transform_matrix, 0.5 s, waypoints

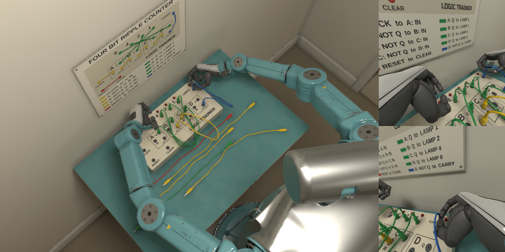R 654 -147 77, -3 77 -64, 100 -1 -5, 0, tips 19 38 106, 21 53 108, 7 45 63. L 654 64 115, -15 -55 -82, -97 26 0, 4, tips 17 -33 106, 18 -60 108, 6 -44 74. Base. Camera 151 345 1387, 27 -26 -93, -69 -73 0
right matrix: 0.043 0.999 -0.027 0.654 0.642 -0.007 0.767 -0.147 0.766 -0.050 -0.641 0.077; gripper: 0.000; thumb: 0.019 0.038 0.106; index: 0.021 0.053 0.108; middle: 0.007 0.045 0.063
left matrix: -0.215 -0.965 -0.148 0.654 -0.790 0.262 -0.555 0.064 0.574 -0.002 -0.819 0.115; gripper: 0.004; thumb: 0.017 -0.033 0.106; index: 0.018 -0.060 0.108; middle: 0.006 -0.044 0.074
base: 0.000 0.000 0.000

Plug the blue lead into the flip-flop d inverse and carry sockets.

right matrix: 0.028 0.999 -0.024 0.654 0.763 -0.005 0.646 -0.147 0.645 -0.037 -0.763 0.079; gripper: 0.005; thumb: 0.018 0.032 0.106; index: 0.018 0.062 0.107; middle: 0.006 0.044 0.071
left matrix: -0.148 -0.984 -0.096 0.576 -0.899 0.174 -0.402 0.082 0.412 0.027 -0.911 0.115; thumb: 0.018 -0.033 0.106; index: 0.018 -0.059 0.107; middle: 0.006 -0.044 0.073
